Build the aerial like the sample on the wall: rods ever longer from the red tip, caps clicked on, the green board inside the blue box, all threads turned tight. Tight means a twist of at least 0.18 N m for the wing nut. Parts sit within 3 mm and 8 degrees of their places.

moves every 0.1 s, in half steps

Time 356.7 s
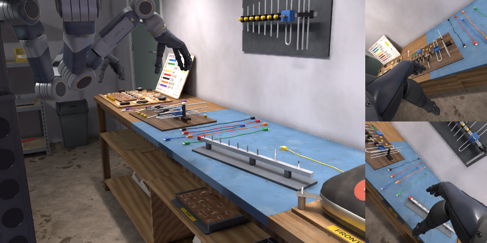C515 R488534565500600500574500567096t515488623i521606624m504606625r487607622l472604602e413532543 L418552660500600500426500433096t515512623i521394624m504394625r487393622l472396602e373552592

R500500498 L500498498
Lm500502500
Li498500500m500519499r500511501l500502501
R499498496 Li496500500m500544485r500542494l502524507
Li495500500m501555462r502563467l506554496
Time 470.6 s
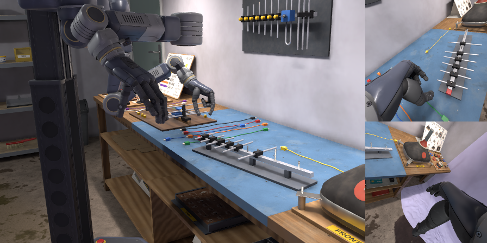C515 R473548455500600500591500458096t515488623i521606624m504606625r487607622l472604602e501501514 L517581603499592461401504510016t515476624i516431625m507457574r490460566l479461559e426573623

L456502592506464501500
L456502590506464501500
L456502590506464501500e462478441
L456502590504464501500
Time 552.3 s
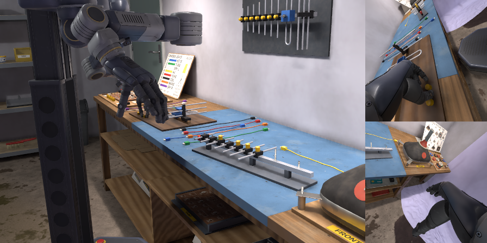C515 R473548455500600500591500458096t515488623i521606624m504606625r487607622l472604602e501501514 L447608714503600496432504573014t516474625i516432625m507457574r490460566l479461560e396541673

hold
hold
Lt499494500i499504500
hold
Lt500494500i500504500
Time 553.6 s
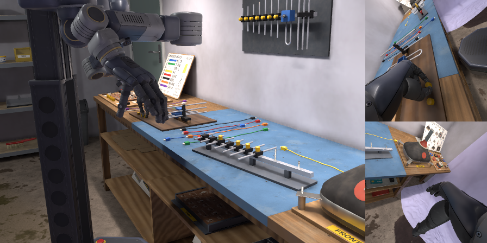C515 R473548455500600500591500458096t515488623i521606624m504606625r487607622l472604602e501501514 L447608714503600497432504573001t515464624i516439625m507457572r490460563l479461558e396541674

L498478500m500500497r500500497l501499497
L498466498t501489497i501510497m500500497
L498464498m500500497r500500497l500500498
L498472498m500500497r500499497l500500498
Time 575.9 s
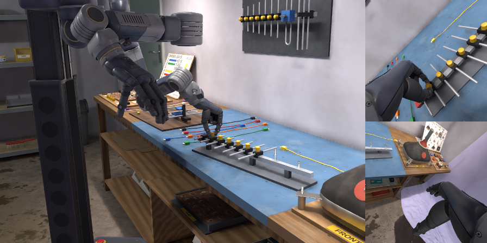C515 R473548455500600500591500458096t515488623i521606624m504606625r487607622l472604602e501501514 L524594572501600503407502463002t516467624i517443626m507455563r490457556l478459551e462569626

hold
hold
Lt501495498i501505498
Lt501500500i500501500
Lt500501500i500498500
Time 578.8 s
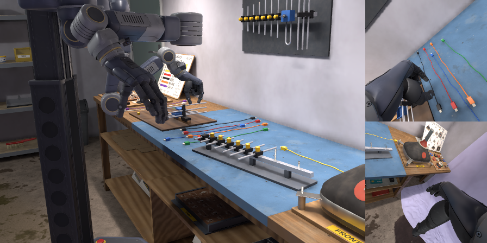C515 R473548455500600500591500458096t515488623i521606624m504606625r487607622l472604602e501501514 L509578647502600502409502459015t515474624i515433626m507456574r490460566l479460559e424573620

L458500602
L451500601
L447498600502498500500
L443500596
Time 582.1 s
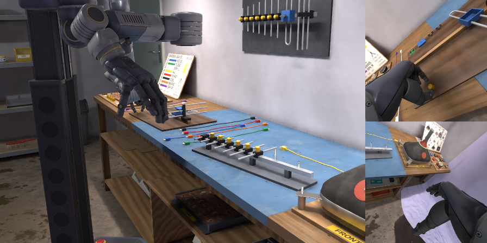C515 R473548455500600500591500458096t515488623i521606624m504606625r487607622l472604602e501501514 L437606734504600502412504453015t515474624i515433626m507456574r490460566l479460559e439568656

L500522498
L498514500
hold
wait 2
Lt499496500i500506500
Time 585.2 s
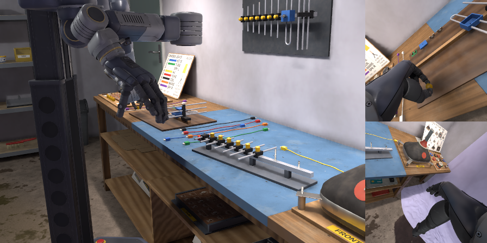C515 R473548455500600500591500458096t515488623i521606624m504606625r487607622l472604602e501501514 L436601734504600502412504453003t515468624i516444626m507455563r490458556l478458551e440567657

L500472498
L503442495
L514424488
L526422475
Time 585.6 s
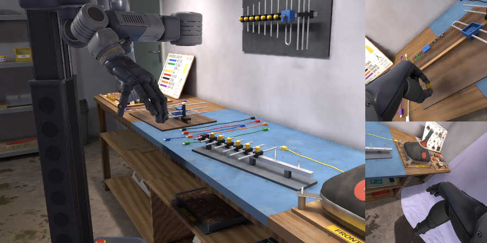C515 R473548455500600500591500458096t515488623i521606624m504606625r487607622l472604602e501501514 L438590732504600502412504453003t515468624i516444626m507455563r490457556l478458551e441566658

L546440456500502498500
L563464439
L574482429500502500500
L577494427500502500500
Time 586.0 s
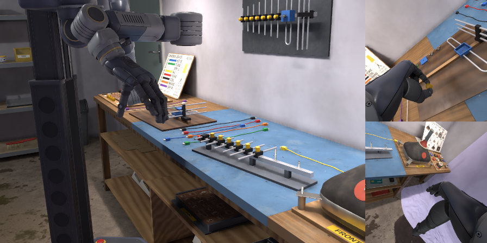C515 R473548455500600500591500458096t515488623i521606624m504606625r487607622l472604602e501501514 L451581721504600503411504454003t515468624i516444626m507455563r490457556l478458551e444570649

L579500426
L578500429500502498500
L578500429
L577500427498502498500
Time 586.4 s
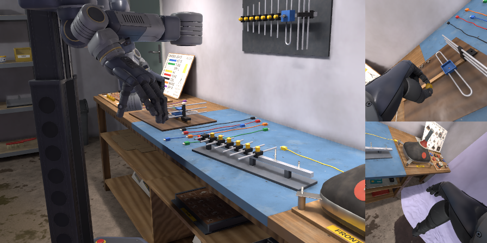C515 R473548455500600500591500458096t515488623i521606624m504606625r487607622l472604602e501501514 L469581705504600503411505455003t515468624i516444626m507455563r490457556l478458551e441573632

L575500425t503488496
L573498423500502498500
L570498420
L566500417500502500500
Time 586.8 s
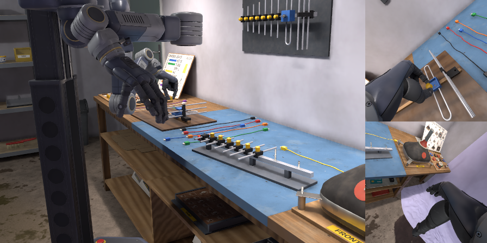C515 R473548455500600500591500458096t515488623i521606624m504606625r487607622l472604602e501501514 L485581688504600502410505456003t516468624i516444626m507455563r490457556l478458551e433573620

L561500415500504500500
L559500412
L552500409
L548500405500502498500
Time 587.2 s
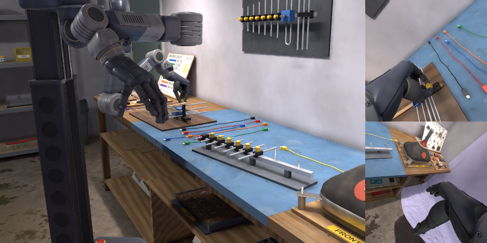C515 R473548455500600500591500458096t515488623i521606624m504606625r487607622l472604602e501501514 L498581668504600502409504458003t516468624i516444626m507455563r490457556l478458551e424572615

L543500402
L539500401500502500500
L534498399500502498500
L528500398498502498500
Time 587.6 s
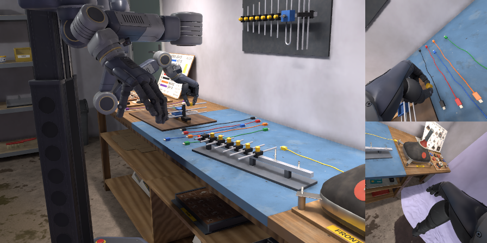C515 R473548455500600500591500458096t515488623i521606624m504606625r487607622l472604602e501501514 L508581646504600503409505459003t516468624i516444626m507455563r490457556l478458551e417571617

L522500397498502500500
L520500396500502500500
L515498394500502500500
L511500395498502500500t501489497
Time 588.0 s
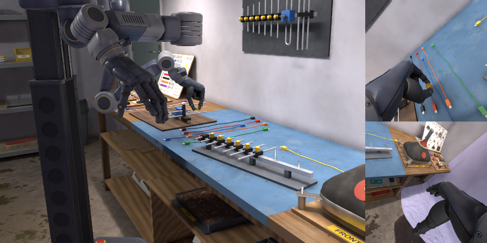C515 R473548455500600500591500458096t515488623i521606624m504606625r487607622l472604602e501501514 L512581623505600503408505461003t516468624i516444626m507455563r490457556l478458551e420572624

L511500395498502500500
L511500395500502500500
L511498395500502500500
L512500397498502500500e610498517
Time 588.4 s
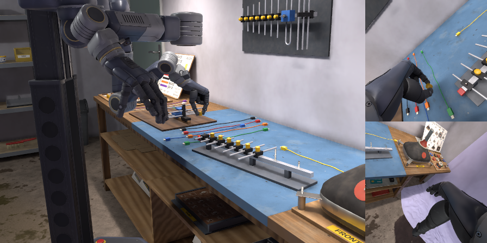C515 R473548455500600500591500458096t515488623i521606624m504606625r487607622l472604602e501501514 L515581600505600503408506462003t516468624i516444626m507455563r490457556l478458551e436574630

L510510401498502500500
L509522416
L505536444498502500500
L500546476
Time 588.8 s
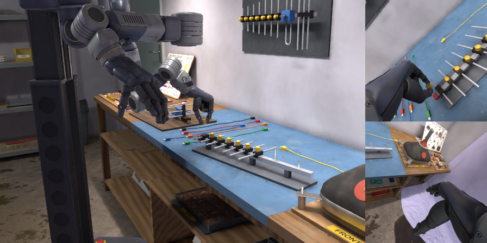C515 R474548454500600500591501458096t515488623i521606624m504606625r487607622l472604602e501501514 L518586582505600503407506463003t516468624i516444626m507455563r490457556l478458551e452572630

L497532494
L498510500
hold
hold
hold
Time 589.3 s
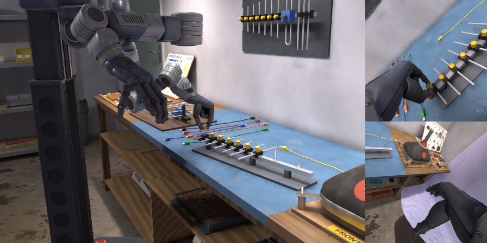C515 R473548455500600500591500458096t515488623i521606624m504606625r487607622l472604602e501501514 L517590581505600502407505463003t516468624i516444626m507455563r490457556l478458551e450572630

hold
L499498504
hold
hold
hold
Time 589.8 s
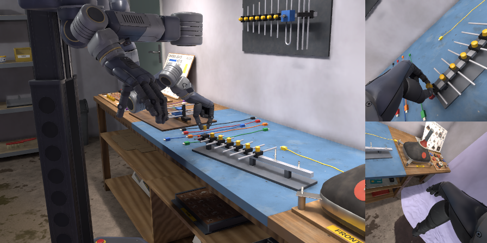C515 R473548455500600500591500458096t515488623i521606624m504606625r487607622l472604602e501501514 L518590581505600502407505463003t516468624i516444626m507455563r490457556l478458551e450573630

L498506500502500500500
L498514500504500499500
L496514501
L498510502
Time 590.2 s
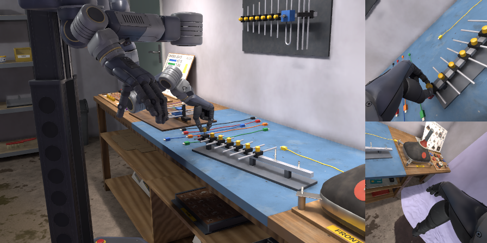C515 R473548455500600500591500458096t515488623i521606624m504606625r487607622l472604602e501501514 L517592581505600504407506463003t516468624i516444626m507455563r490457556l478458551e449573630

L498510502
L498512502
hold
hold
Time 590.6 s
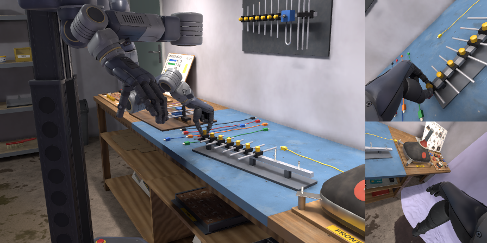C515 R473548455500600500591500458096t515488623i521606624m504606625r487607622l472604602e501501514 L517594581505600504407506463003t516468624i516444626m507455563r490457556l478458551e448573630

hold
Lt500494498i501506498
Lt500499500i500501500
Lt500502500i500499500
Lt501503500i500497500
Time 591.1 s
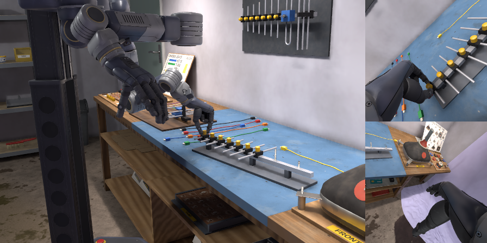C515 R473548455500600500591500458096t515488623i521606624m504606625r487607622l472604602e501501514 L517594581505600504407506463005t515470624i516443626m507455563r490457556l478458551e448573630

Lt501504500i500496500
Lt500506500i499490499m500500502r500501502l500501501
Lt499503500m500503504r500502506l501503503
Lt499500500i499494500m500501507r500501505l501502505
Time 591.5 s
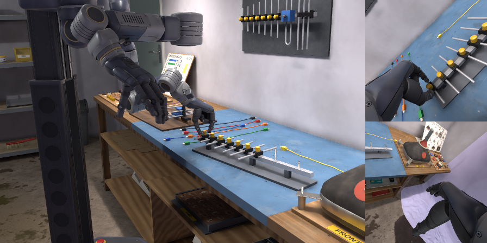C515 R473548455500600500591500458096t515488623i521606624m504606625r487607622l472604602e501501514 L517594581505600504407506463014t516475624i516435625m507456565r490459558l478460552e448573630

Lm499500506r500501503
Lm500500503r500500502l500500502
L498490502m500500502r500500502l500500502
L498470502m500500502r500500502
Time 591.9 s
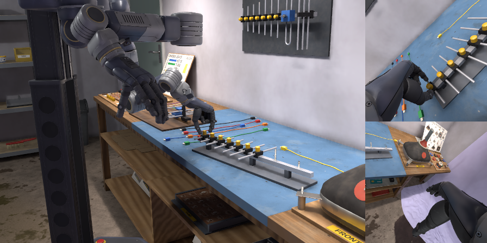C515 R473548455500600500591500458096t515488623i521606624m504606625r487607622l472604602e501501514 L517594581505600504407506463014t515474624i515432626m507457570r490459562l478461556e448573630

L498466500m500499503r500500502
Lm500500502r500500502l501500502
L498496502m500500502r500500502
Lr500500502
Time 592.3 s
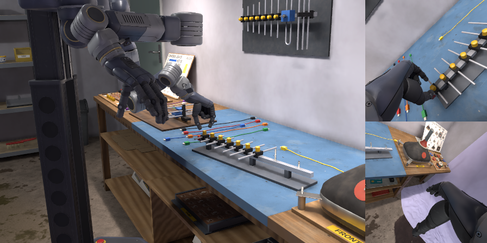C515 R473548455500600500591500458096t515488623i521606624m504606625r487607622l472604602e501501514 L517589581505600504407506463014t515474624i515432626m507457573r490459565l479461559e451572629

Ll500500501
Lt504498501i500497500m499500502
Lt528485497i499479500m499498517r500501507l500500502
Lt547466485i501450491m497474544r499493532l500501513
Lt546449468i508439479m497422545r494453553l492479540
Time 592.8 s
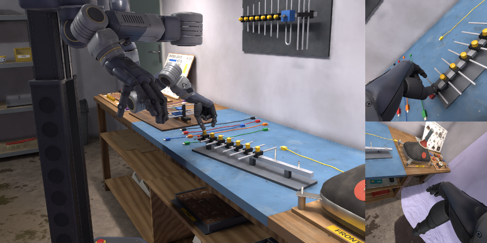C515 R473548455500600500591500458096t515488623i521606624m504606625r487607622l472604602e501501514 L517589581505600504407506463013t543460622i514409625m505454595r489461577l479462563e450572630

Lt520442457i509452476m496394509r493408533l483437537
Lt494452462i508476484m501418483r494409502l481422514
Lt487474479i505491492l487438486
Lt491492496i502501501m502493494l496474484
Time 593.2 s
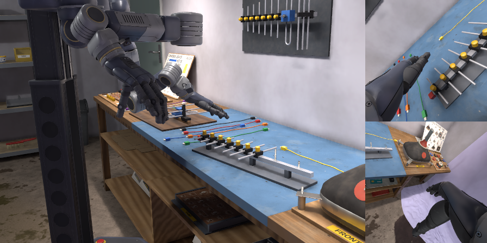C515 R473548455500600500591500458096t515488623i521606624m504606625r487607622l472604602e501501514 L517589581505600504407506463028t561399575i525362602m504350605r483364606l460386594e450572630

Lt498508507i495522517m500521515r501506503l499494494
Lt494522513i491556527m499570520r502549517l502519512
Lt483535511i493579519m501599487r506589495l511561511
Lt471543501i498567506m503580457r506582461l517577481
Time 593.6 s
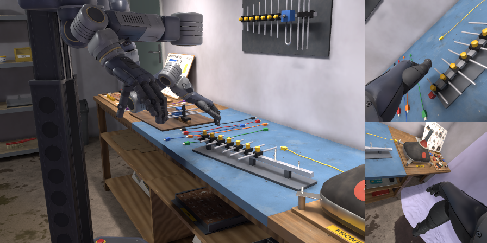C515 R473548455500600500591500458096t515488623i521606624m504606625r487607622l472604602e501501514 L517589581505600504407506463000t551417588i516413628m504419622r486413620l463405602e450572630

Lt473535493i501537497m502537456r504547447l514556459
Lt482523493i501513497l509520465
Lt490509498i500504499m500502493l503502487
Lt495503498i500504499m500500495r500500497l501500495
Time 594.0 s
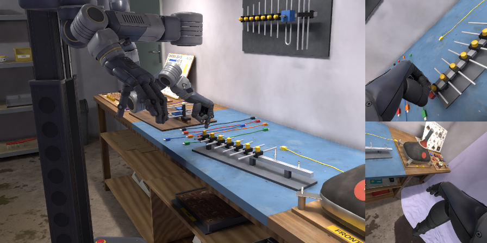C515 R473548455500600500591500458096t515488623i521606624m504606625r487607622l472604602e501501514 L517589581505600504407506463000t524453582i517450625m506456578r490460567l477461563e450572630

L498492502500504500500
L498478502498512502500t498502499
L496476503497520505500t499502499
L494486503497528507500
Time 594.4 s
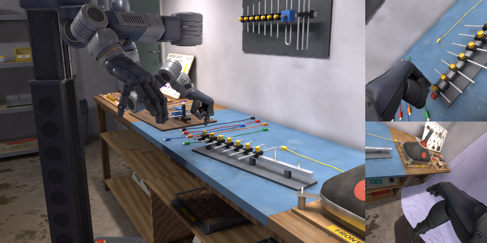C515 R473548455500600500591500458096t515488623i521606624m504606625r487607622l472604602e501501514 L517586581503600502404504471000t521455581i517451625m506456575r490460566l478461560e450572630

L494502503497530507500
L496516503497524505500
L496518503496514503500
hold
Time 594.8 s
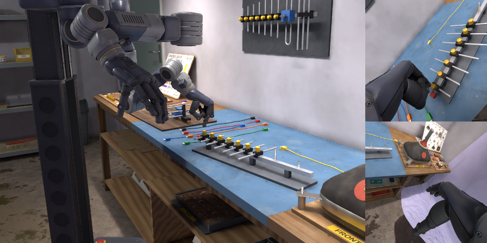C515 R473548455500600500591500458096t515488623i521606624m504606625r487607622l472604602e501501514 L516588581500600500401500488000t521456580i517452625m506456575r490460566l478461560e444573631

L498502500
hold
hold
L498504500
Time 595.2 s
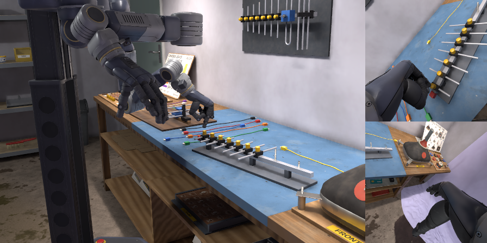C515 R473548455500600500591500458096t515488623i521606624m504606625r487607622l472604602e501501514 L516589581500600500401500489000t521456580i517452625m506456575r490460566l478461560e443573631

L498512500
L498516502
L499516504
L499514504
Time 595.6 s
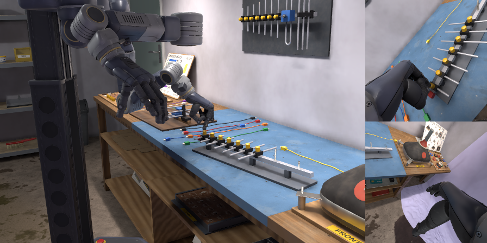C515 R473548455500600500591500458096t515488623i521606624m504606625r487607622l472604602e501501514 L517591581500600499401500489000t521456580i517453624m506456575r490460566l478461560e441574630

L496518503
L494520503
L494522503
L494524503i499497501
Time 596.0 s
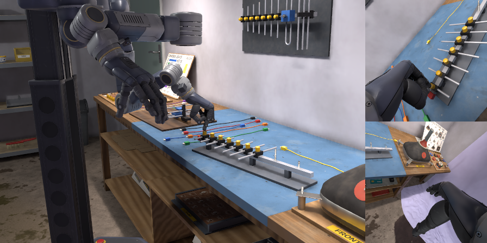C515 R473548455500600500591500458096t515488623i521606624m504606625r487607622l472604602e501501514 L517592581502600499401502488000t521456580i518455624m506456575r490460566l478461560e440574630

L492520503503500504500i499496501
L490510502i499495502
L492496499
L494484499i499495502
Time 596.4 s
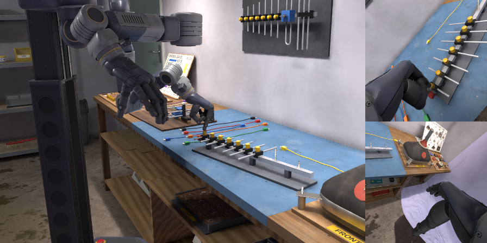C515 R473548454500600500591501458096t515488623i521606624m504606625r487607622l472604602e501501514 L516591581500600500401500488000t521456580i517452625m506456575r490460566l478461560e441574630

L501476496
L523482468i500501500
L543494442e605478497
L533506454i500501500
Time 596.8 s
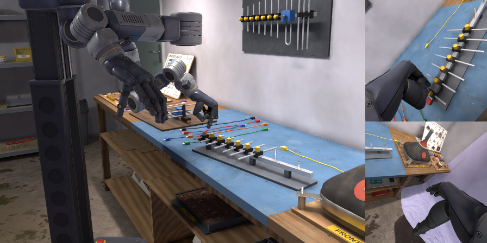C515 R473548455500600500591500458096t515488623i521606624m504606625r487607622l472604602e501501514 L521588575500600500401500489000t521456580i517451625m506456575r490460566l478461560e455571630

L512514484i500501500
L498516500
L495516505
L497514505
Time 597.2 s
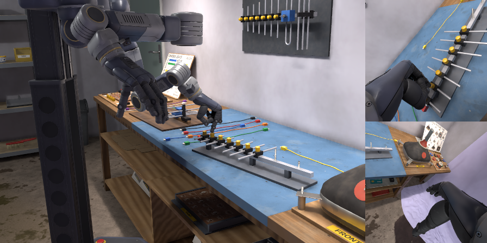C515 R473548455500600500591500458096t515488623i521606624m504606625r487607622l472604602e501501514 L523591572501600500401501489000t521456580i517453624m506456575r490460566l478461560e456571630

L497518505
L497522507
L495522505
L493522505
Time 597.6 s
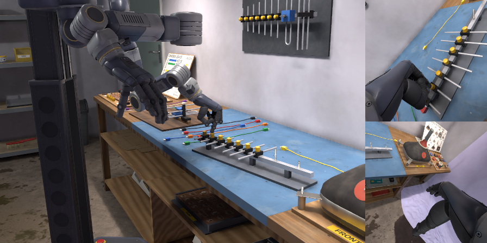C515 R473548454500600500591500458096t515488623i521606624m504606625r487607622l472604602e501501514 L524592573502600499401502488000t521456580i518456623m506456575r490460566l478461560e455571630

L492520503
L492508501i499495502
L492496499
L494484501i499495502
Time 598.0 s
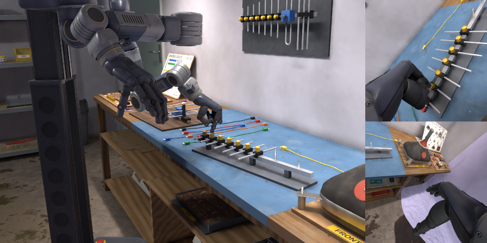C515 R473548455500600500591501458096t515488623i521606624m504606625r487607622l472604602e501501514 L523591572500600500401500488000t521456580i517453624m506456575r490460566l478461560e456571630

L501476496
L523482468i501500500
L543492442i500502500
L533496454
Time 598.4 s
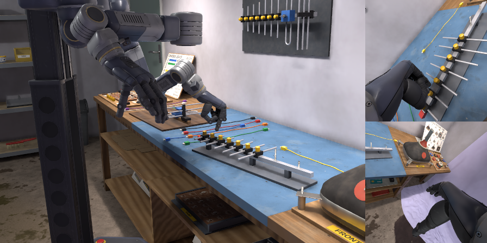C515 R473548455500600500591500458096t515488623i521606624m504606625r487607622l472604602e501501514 L528588566500600500401500488000t521456580i517451625m506456575r490460566l478461560e466567626

hold
hold
L497498505
hold
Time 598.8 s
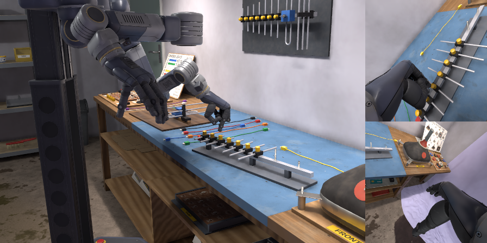C515 R473548455500600500591500458096t515488623i521606624m504606625r487607622l472604602e501501514 L529588564500600500401500488000t521456580i517453624m506456575r490460566l478461560e469566625

hold
hold
L500502502
hold
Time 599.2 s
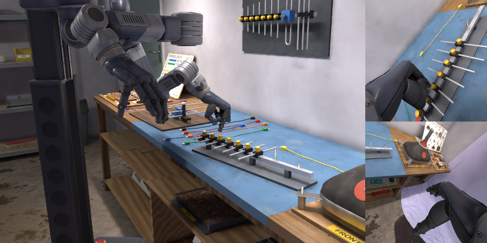C515 R473548454500600500591500458096t515488623i521606624m504606625r487607622l472604602e501501514 L530588564500600500401500489000t521456580i517453624m506456575r490460566l478461560e469566625

hold
hold
L498508500
L498516500
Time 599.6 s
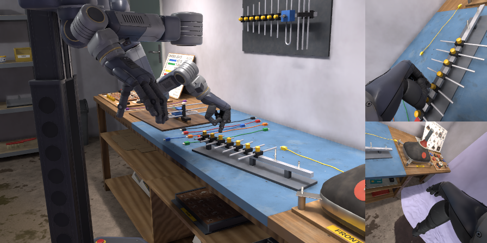C515 R473548455500600500591500458096t515488623i521606624m504606625r487607622l472604602e501501514 L530590563500600500401500488000t521456580i517453624m506456575r490460566l478461560e468566625

L496518503
L497516505
L499514504
L497518505
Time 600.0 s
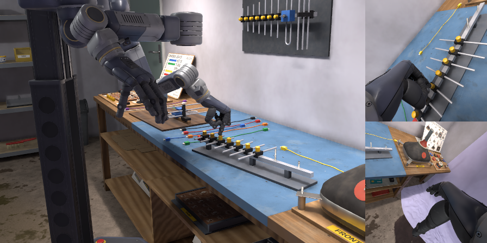C515 R473548455500600500591500458096t515488623i521606624m504606625r487607622l472604602e501501514 L530592564501600500401501489000t521456580i518455624m506456575r490460566l478461560e467567626

L497520505
L495524505
Li499497501
L492522503i499494502
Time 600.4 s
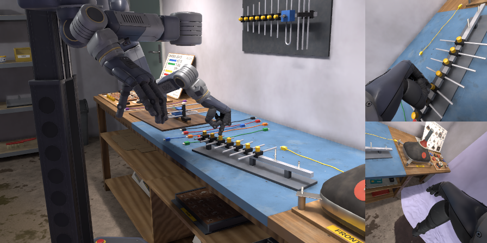C515 R473548455500600500591500458096t515488623i521606624m504606625r487607622l472604602e501501514 L530592564502600499401502489000t521457580i518457623m506456575r490460566l478461560e466567626

L494510501i499493502
L494496499
L496484501i499495502
L501476496i499495502
